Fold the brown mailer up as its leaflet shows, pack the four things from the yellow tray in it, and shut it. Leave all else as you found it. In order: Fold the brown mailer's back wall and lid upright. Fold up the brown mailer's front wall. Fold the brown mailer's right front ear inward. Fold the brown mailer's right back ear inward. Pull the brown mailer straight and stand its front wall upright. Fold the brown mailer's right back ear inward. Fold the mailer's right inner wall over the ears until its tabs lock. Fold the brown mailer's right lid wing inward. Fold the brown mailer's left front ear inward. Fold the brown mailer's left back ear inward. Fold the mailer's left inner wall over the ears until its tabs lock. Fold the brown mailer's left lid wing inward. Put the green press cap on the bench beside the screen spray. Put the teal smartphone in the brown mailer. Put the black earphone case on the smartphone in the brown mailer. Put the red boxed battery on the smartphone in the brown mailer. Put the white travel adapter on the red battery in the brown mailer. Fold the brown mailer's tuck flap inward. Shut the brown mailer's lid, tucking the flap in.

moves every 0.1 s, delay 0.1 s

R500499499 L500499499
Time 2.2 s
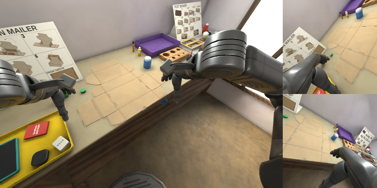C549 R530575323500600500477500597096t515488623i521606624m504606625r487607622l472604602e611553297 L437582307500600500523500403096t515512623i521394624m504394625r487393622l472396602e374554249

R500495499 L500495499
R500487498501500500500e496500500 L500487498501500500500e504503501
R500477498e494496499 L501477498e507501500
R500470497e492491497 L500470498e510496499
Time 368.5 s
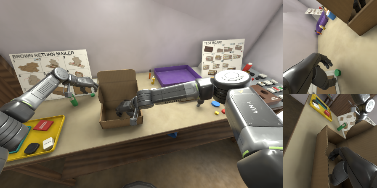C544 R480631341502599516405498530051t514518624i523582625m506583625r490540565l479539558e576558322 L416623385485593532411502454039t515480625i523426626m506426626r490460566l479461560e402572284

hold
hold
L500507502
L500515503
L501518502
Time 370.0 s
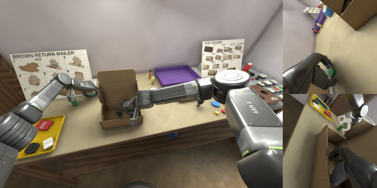C544 R480631341502599516405497530051t514518624i523582625m506583625r490540565l479539558e576558322 L416631385485593533411502453037t515478625i523426625m506427625r490460566l479461559e406575286

Lt500492498i500505499m500504499r500500497
Lt500494499i500504500m500504500r500500497l501500498
Lt500498500i500502500l501500498
Lt500497500i500503500m500505500r500500497l500500498
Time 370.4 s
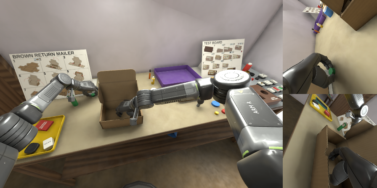C544 R480631341502599516405497530050t514518624i523582625m506583625r490540565l479539558e576558322 L416631385485593533411502454021t516467622i523432625m507431624r490460562l479461556e406575286

Lt501496499m500505499r500500497l500500498
Lt501495499l500500498
Lt501493498i499505499m499507498r500499497l500499498
Ll500499498
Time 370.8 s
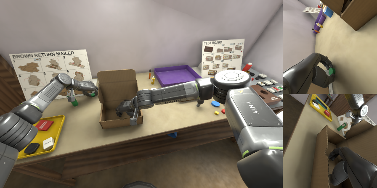C544 R480631341502599516405497530050t514518624i523582625m506583625r490540565l479539558e576558322 L416631385485593533411502454020t516467623i524433625m507432625r491460559l479461553e406575286

hold
Lt500493498r499499499l500499499
hold
Lr499499499l500499499
Lr500499499
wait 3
L500499500
L501496500
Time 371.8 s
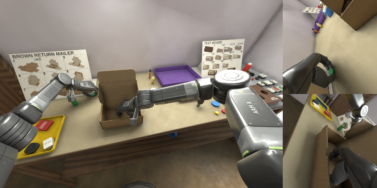C544 R480631341502599516405497530050t514518624i523582625m506583625r490540565l479539558e576558322 L416631385485593532411502454019t516467623i523434625m506432625r490458556l478459551e406575286

L501494499e495494498
L502491498
L503490496
L504489495
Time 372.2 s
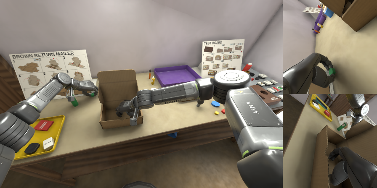C543 R480631342502599516405497530051t514517624i523582625m506583625r490540565l479539558e576558322 L416629385484593532412501453019t516467623i523434625m506433625r490458556l478459551e403574285

L503491495
L502494497
hold
hold
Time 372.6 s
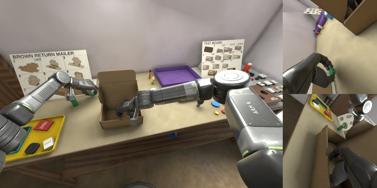C543 R480631342502599516405497530051t514517624i523582625m506583625r490540565l479539558e576558322 L417627383484593532412501453019t516467623i523434625m506434625r490458556l478459551e400573283

hold
L504499490500493500500t500492498r500499500
L508498479500486500500
L507500470500483500500
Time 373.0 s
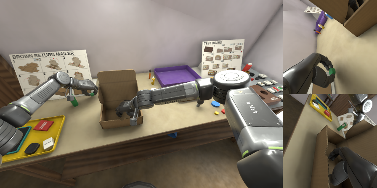C543 R480631341502599516405498530051t514517624i523582625m506583625r490540565l479539558e576558322 L418626379481593531416501446019t516467623i523434625m506434625r490457556l478459551e394573278

L504501470500485500500
L498504471499487499500
L495505472499489499500e477493477
L494507478500492499500
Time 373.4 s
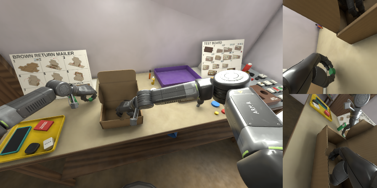C543 R480631342502599516405498530051t514517624i523582625m506583625r490540565l479539558e576558322 L417627368477593527427501432018t516467623i523434625m506434625r490457556l478459551e384570269

L497507485500495500500
L499508493
L500509498499499500500
L500507500
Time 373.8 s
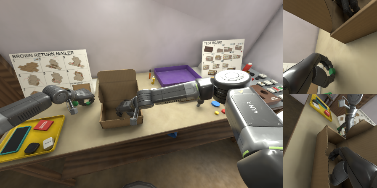C544 R480631342502599516405497530051t513517624i523582625m506583625r490540565l479539558e576558322 L416630364475593526430502428018t516467623i523434625m506434625r490457556l478459551e381570265

L501504501
Lt500497500i500501500m500502500
Lt500501500i500499500m500499500
Lt500501500
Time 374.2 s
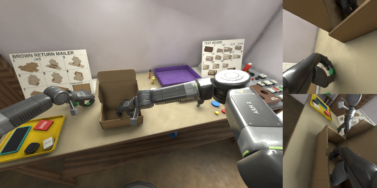C543 R480631342502599516405497530051t513517624i523582625m506583625r490540565l479539558e576558322 L416631364476593526430502428020t515468624i523434625m506433625r490457556l478459551e381571265

Lt500501500i500498500m500498500
Lt500502500i500497500m500497500
Lt500505500i500495500m500495500
Lt500512500i500493500m500491500r500502504l501502503
Lt500510501i500492501m500494501r500501504l500502505
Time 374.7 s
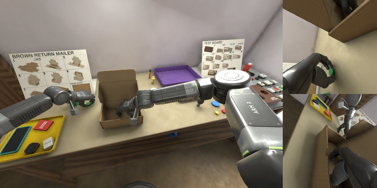C544 R480631342502599516405498530051t513517624i523582625m506583625r490540565l479539558e576558322 L416631364476593526430501428028t515472623i523430625m506429625r490457556l478459551e381571265

Lt500508501i501492501r500502507l500501504
Li501494501l500501502
Li501495500m501501500r500501505l500500502
Li501496500r500500502
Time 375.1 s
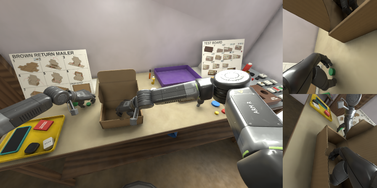C543 R480631342502599516405497530051t513517624i523582625m506583625r490540565l479539558e576558322 L416631364476593526430502428043t515482624i524423626m506424626r490460563l478461555e381571265

Lr500500502
Ll501500502
Li500499500
R507507500 L501496500r500500501
R507489500 L501485498500499500500l500500502
R508470501498501498500e506475498 L501476494499497499500i500501500
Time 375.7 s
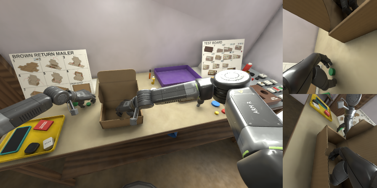C544 R480631341503599516405498530052t514517624i523583625m506583625r490540565l479539558e576558322 L417631364476594526430501428044t515482624i524421625m507424625r490460566l479461558e381571265

R508455502498501499500i500499500m500501500r500500501l500500501e507468497 L502473489498493497500i500503500
R511454498497502500500t500496500i501503500m500503500e514470494 L503476484496489495500
R516462488495504501500t500496500i501504500m500504500r500500501e518480492 L504482480494485493500
R523468482494506502500t500496500e527485488 L504484480494482492500i500501500
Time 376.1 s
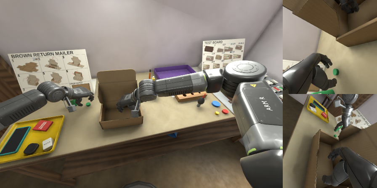C544 R484616341504599512405500532061t515509624i524585626m506585625r490540565l478539559e582546319 L417622358478595520438502421043t515482624i524423625m507424625r490460566l479461560e378566261

R533478480494510502500t501496500i500503500m500503500e534492484 L503487479494482492500
R542484485495514503500t501496500i500504500m500504500e543494478 L501487480495481492500
R550490489495518502500t500496500 L498489480495481493500
R555493493496518502500t500497500i500503500m500503500 L494492480497480494500i500501500
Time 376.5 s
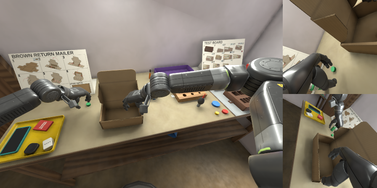C544 R495609335502600505410500543069t515505624i524589626m506589625r490540566l478539559e593544314 L418617351484598509456501410043t515482624i524424625m507424625r490460566l479461560e376564258

R556495497497513501500t500498500 L488495482498480496500
R556497503498506501500 L485497482499480496500t500499500i500501500
R556498510498498500500 L483498482500480497500
R548499512499493500500 L483498482501479497500
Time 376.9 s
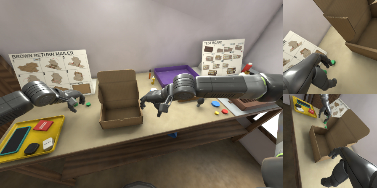C544 R515606334500600501419500558074t515502624i524591626m506591625r490540566l478539559e611546300 L414615344489599503482501402042t515482624i524425625m507424625r490460566l479461560e372564253

R529499508 L483498482500479497500
R510500503500497500500 L482498481500479497500i500501500m500501500
L482498481500479497500e494497486
L482498482500479497500e495496488
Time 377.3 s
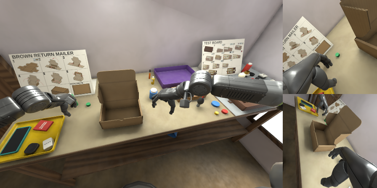C544 R528606337500600500415500553074t515502624i524591626m506591625r490540566l478539559e619549291 L408615338493600501510502400042t515481624i524425625m507425625r490460566l479461560e369564246

R500499499 L483497482500479497500
L483497482500480497500
L483497481500480498500
L482498482500479498500t500499500i500501500m500501500
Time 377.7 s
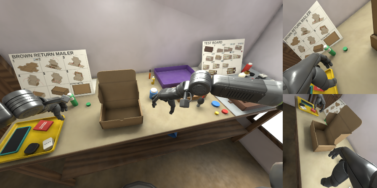C544 R528606337500600500415500553074t515502624i524591626m506591625r490540566l478539559e619549292 L401614331497600500537501407041t515481624i524426625m507425625r490460566l479461560e367563241

L480499483500479498500
L478500485500479498500t500498500
L475501486500479499500
L474502487500479500500
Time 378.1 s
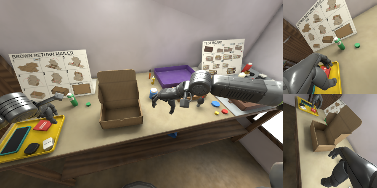C544 R528606337500600500415500553074t515502624i524591626m506591625r490540566l478539559e619549292 L393614324500600500564500423039t516480624i524427625m507426625r490460566l479461560e366563236

L473503488500479500500
L473503488500479500500m500501500
L472503488499479500500e499497497
L472503489499479501500
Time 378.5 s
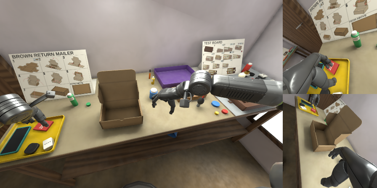C544 R528606337500600500415500553074t515502624i524591626m506591625r490540566l478539559e619549292 L383615320500600500581500441038t516479624i524427625m507426625r490460566l479461560e366563235

L473502489500479501500
L473503489500479501500i500501500
L472503488500479500500
L472503488500479500500
